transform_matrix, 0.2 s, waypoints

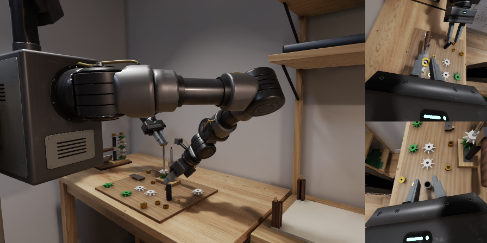R 454 -147 95, -6 70 -71, 100 8 0, 31. L 607 -9 202, -12 -70 -71, -98 17 0, 19. Base. Camera -258 -667 418, 84 53 -11, 53 -84 -2
right matrix: -0.058 0.997 -0.056 0.454 0.709 0.081 0.700 -0.147 0.703 0.001 -0.712 0.095; gripper: 0.031
left matrix: -0.122 -0.985 -0.124 0.607 -0.697 0.174 -0.696 -0.009 0.707 0.002 -0.707 0.202; gripper: 0.019
base: 0.000 0.000 0.000

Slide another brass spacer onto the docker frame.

right matrix: -0.058 0.997 -0.056 0.454 0.709 0.081 0.700 -0.147 0.703 0.001 -0.711 0.095
left matrix: -0.122 -0.985 -0.124 0.607 -0.696 0.174 -0.696 -0.009 0.707 0.001 -0.707 0.181; gripper: 0.012
